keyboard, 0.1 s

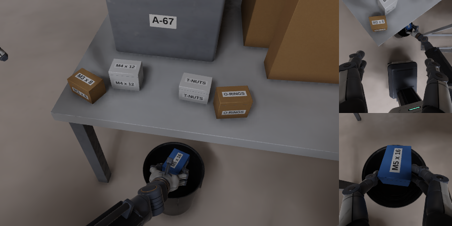R 11 845 417, 23 68 70, 95 1 -32, 61, tips 0 -40 145, 12 39 147, -12 37 146. L -357 319 435, 34 94 5, 65 -20 -74, 126, tips 0 75 145, 12 -74 147, -12 -74 147. Camera 1193, 0 78 62, 100 0 0

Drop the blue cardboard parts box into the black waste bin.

R> a2 f2 w6 x15
